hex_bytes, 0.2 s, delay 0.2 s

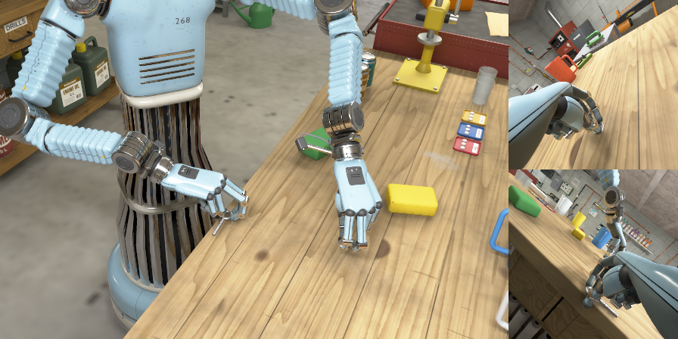R -33 795 879, 23 97 -4, 95 -23 -19, 24, tips 16 71 128, 26 111 127, 7 112 127, -10 63 59, -22 63 51. L 224 760 777, -2 100 5, -20 -5 98, 5, tips 16 -78 126, 26 -98 128, 6 -100 127, -9 -64 58, -22 -63 51. Camera 806, 3 61 80, 100 -4 0

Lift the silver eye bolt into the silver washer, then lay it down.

8027FD7DC800800800EDA800800800800800800800800800800800800800800800800800800800800800FFF800800800800800800800800800800800800800800800
